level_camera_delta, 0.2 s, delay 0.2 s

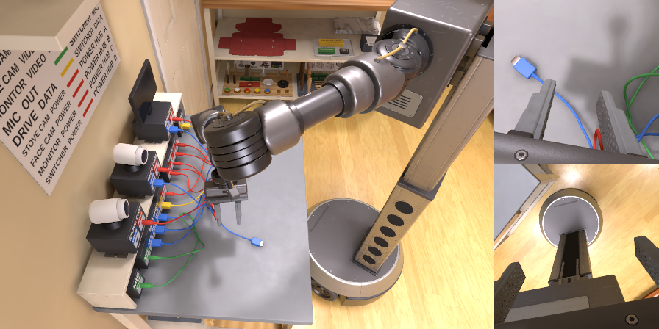R 344 412 1037, 0 100 0, 60 0 80, 110. L -62 813 456, 4 90 -42, -99 0 -10, 42. Base. Camera 924, -1 78 63, 100 1 0

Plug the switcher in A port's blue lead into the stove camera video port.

R500500500 L544537503488447495500 B500500500
